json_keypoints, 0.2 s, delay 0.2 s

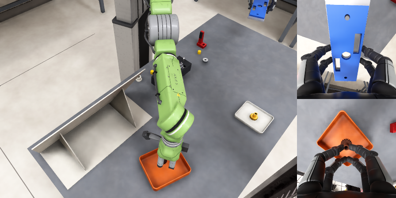R 339 -663 78, 0 1 -100, -12 99 1, 7, tips 18 -12 146, 18 11 146, -18 6 145, -18 -4 146. L 473 238 185, 0 0 -100, -100 0 0, 69, tips 18 42 146, 18 -43 146, -18 -43 146, -18 42 146. Base. Camera 404 -976 828, -25 55 -80, 91 41 1
{"right": {"points": [339.5, -663.6, 198.4, 341.0, -676.5, 78.3, 337.8, -649.5, 78.5], "thumb": [18.3, -11.7, 145.8], "index": [18.4, 11.5, 145.9], "middle": [-18.4, 5.6, 145.4], "ring": [-18.4, -4.3, 145.6]}, "left": {"points": [473.0, 238.1, 304.6, 428.5, 238.0, 184.6, 517.3, 238.1, 184.5], "thumb": [18.2, 41.8, 146.2], "index": [18.4, -43.0, 146.4], "middle": [-18.4, -42.9, 146.3], "ring": [-18.4, 41.9, 145.8]}, "base": [0.0, 0.0, 0.000]}

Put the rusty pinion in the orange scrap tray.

{"right": {"points": [339.6, -663.4, 158.3, 341.0, -673.1, 38.3, 338.7, -653.3, 38.3], "thumb": [18.3, 7.4, 136.4], "index": [18.4, -16.9, 130.4], "middle": [-18.4, -18.9, 130.4], "ring": [-18.4, 21.5, 129.6]}, "left": {"points": [472.8, 238.0, 305.9, 435.7, 238.0, 185.9, 509.8, 238.1, 185.8], "thumb": [18.3, 2.6, 134.3], "index": [18.4, 12.7, 124.4], "middle": [-18.4, 12.8, 124.4], "ring": [-18.4, -12.1, 122.9]}, "base": [0.1, 0.0, 0.000]}
